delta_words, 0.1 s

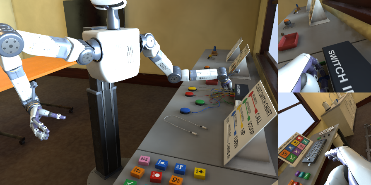R -356 425 798, 93 31 -21, -23 5 -97, 96, tips 15 -12 123, 21 106 124, 4 106 125, -13 107 122, -28 104 102. L 679 588 1538, 42 90 -12, -29 0 -96, 0, tips 16 -36 106, 18 -56 109, 6 -45 63, -11 -43 57, -22 -42 51. Base. Camera 620, -1 35 94, 100 3 0

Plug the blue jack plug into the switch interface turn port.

R right 0 L left 2 tipaway 0t505479486i505521483m500500500r501500500l500500500 B500500500
